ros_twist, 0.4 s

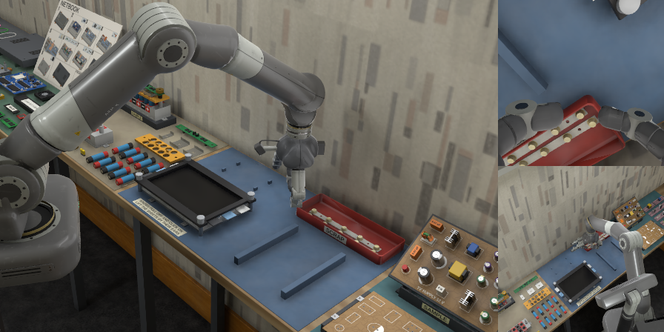R 678 131 72, 1 3 -100, 19 98 3, 33, tips 0 -29 158, 30 124 157, 0 27 160, -30 122 159. Base. Camera 222 -1080 899, 23 83 -50, 97 -25 3

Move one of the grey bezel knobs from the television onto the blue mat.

twist: {linear: {x: -0.141, y: 0.089, z: -0.001}, angular: {x: 0.03, y: -0.02, z: -1.41}}
gripper: {position: 0.032}
thumb: {thumb_x: 0.000, thumb_y: 0.000, thumb_z: 0.000}
index: {index_x: 0.000, index_y: 0.000, index_z: 0.000}
middle: {middle_x: 0.000, middle_y: 0.000, middle_z: 0.000}
ring: {ring_x: 0.000, ring_y: 0.000, ring_z: 0.000}
cmd_vel: {linear: {x: 0.000, y: 0.000}, angular: {z: 0.000}}
